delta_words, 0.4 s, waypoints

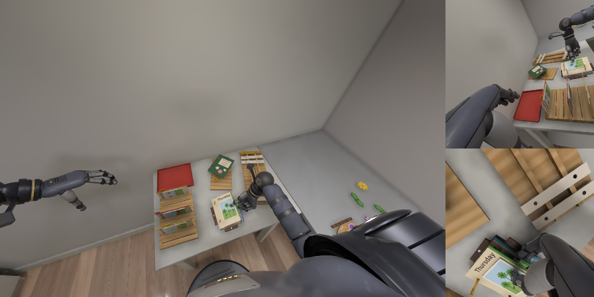R 58 717 287, -81 51 -27, 50 86 14, 9, tips 14 34 124, 24 57 125, 6 59 125, -10 43 56, -22 42 51. L -435 490 234, 23 97 8, -64 21 -74, 96, tips 15 12 123, 21 -106 124, 4 -106 125, -13 -107 122, -28 -104 102. Base. Camera 771, 0 74 68, 100 0 0

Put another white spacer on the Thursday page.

R right 18 down 5 away 6 tipaway 4 ccw 1 tipright 9 open 3t500500500i500504500m500501500r500497507l500498506 L right 0 B500500500
